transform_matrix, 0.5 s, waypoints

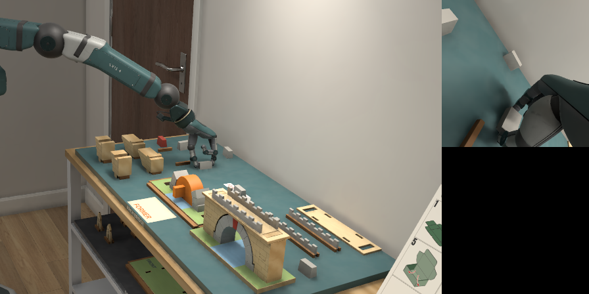R 415 707 35, 29 -2 -96, 10 99 1, 23, tips 15 20 124, 15 71 126, 6 44 71. Base. Camera 1908 -200 732, -79 51 -35, 52 85 7
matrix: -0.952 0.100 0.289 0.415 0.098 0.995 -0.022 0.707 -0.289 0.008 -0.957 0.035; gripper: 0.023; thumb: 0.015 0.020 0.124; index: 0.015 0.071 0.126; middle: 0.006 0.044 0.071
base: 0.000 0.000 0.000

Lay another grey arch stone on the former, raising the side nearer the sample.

matrix: -0.924 0.028 0.381 0.430 0.037 0.999 0.014 0.697 -0.380 0.027 -0.925 0.111; gripper: 0.007; thumb: 0.015 0.025 0.124; index: 0.015 0.065 0.125; middle: 0.006 0.044 0.069
